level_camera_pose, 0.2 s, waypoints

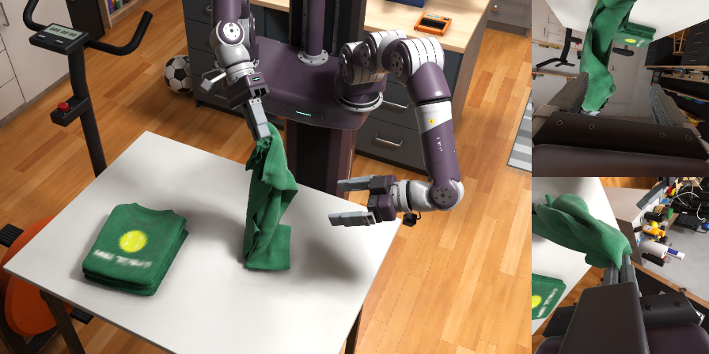R -23 801 974, 32 68 -66, 55 -70 -45, 7. L 148 913 871, -90 37 25, -26 0 -96, 94. Base. Camera 1984, -1 69 72, 100 1 0
R494700494532568434555430455007 L537728468410537525474500404094 B500500500

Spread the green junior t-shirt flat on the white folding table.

R494700494535567435558430459006 L536728468411538527471500404094
